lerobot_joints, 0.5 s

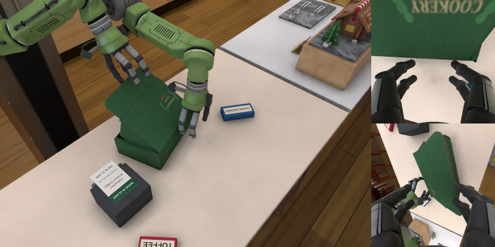R joints -42 -33 68 82 125 115 12, 443 26 1047, 47 4 -88, -86 23 -45, 87, tips 19 -51 146, 18 52 147, -18 51 147, -18 -51 147. L joints -10 31 18 36 153 102 73, 616 87 881, 0 -8 -100, -9 99 -8, 72, tips 19 44 147, 18 -44 147, -18 -43 147, -18 44 147. Torso joints 832. Base. Camera 920 -456 1570, -35 57 -74, 85 52 -1
{"right_j1.pos": -41.7, "right_j2.pos": -33.0, "right_j3.pos": 68.4, "right_j4.pos": 81.8, "right_j5.pos": 125.0, "right_j6.pos": 115.0, "right_j7.pos": 11.8, "right_grip.pos": 69, "right_thumb_x.pos": 18.5, "right_thumb_y.pos": -50.7, "right_thumb_z.pos": 146.4, "right_index_x.pos": 18.4, "right_index_y.pos": 52.0, "right_index_z.pos": 146.9, "right_middle_x.pos": -18.4, "right_middle_y.pos": 50.7, "right_middle_z.pos": 147.0, "right_ring_x.pos": -18.4, "right_ring_y.pos": -50.5, "right_ring_z.pos": 146.7, "left_j1.pos": -9.5, "left_j2.pos": 31.5, "left_j3.pos": 18.1, "left_j4.pos": 36.0, "left_j5.pos": 153.0, "left_j6.pos": 101.8, "left_j7.pos": 72.8, "left_grip.pos": 57, "left_thumb_x.pos": 18.8, "left_thumb_y.pos": 43.5, "left_thumb_z.pos": 146.9, "left_index_x.pos": 18.4, "left_index_y.pos": -44.0, "left_index_z.pos": 146.8, "left_middle_x.pos": -18.4, "left_middle_y.pos": -43.5, "left_middle_z.pos": 146.9, "left_ring_x.pos": -18.4, "left_ring_y.pos": 43.6, "left_ring_z.pos": 146.7, "t1.pos": 831.7, "forward.pos": 0.0, "left.pos": 0.0, "turn_left.pos": 0.0}

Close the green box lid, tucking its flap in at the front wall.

{"right_j1.pos": -47.9, "right_j2.pos": -38.2, "right_j3.pos": 61.4, "right_j4.pos": 91.1, "right_j5.pos": 122.5, "right_j6.pos": 99.1, "right_j7.pos": 20.2, "right_grip.pos": 59, "right_thumb_x.pos": 18.5, "right_thumb_y.pos": -50.9, "right_thumb_z.pos": 146.4, "right_index_x.pos": 18.4, "right_index_y.pos": 50.7, "right_index_z.pos": 146.9, "right_middle_x.pos": -18.4, "right_middle_y.pos": 52.0, "right_middle_z.pos": 147.1, "right_ring_x.pos": -18.4, "right_ring_y.pos": -50.8, "right_ring_z.pos": 146.7, "left_j1.pos": -9.6, "left_j2.pos": 29.9, "left_j3.pos": 18.4, "left_j4.pos": 37.1, "left_j5.pos": 153.3, "left_j6.pos": 101.3, "left_j7.pos": 73.0, "left_grip.pos": 57, "left_thumb_x.pos": 18.7, "left_thumb_y.pos": 43.9, "left_thumb_z.pos": 147.1, "left_index_x.pos": 18.4, "left_index_y.pos": -44.5, "left_index_z.pos": 146.9, "left_middle_x.pos": -18.4, "left_middle_y.pos": -43.7, "left_middle_z.pos": 146.9, "left_ring_x.pos": -18.4, "left_ring_y.pos": 44.1, "left_ring_z.pos": 146.6, "t1.pos": 831.6, "forward.pos": 0.0, "left.pos": 0.0, "turn_left.pos": 0.0}
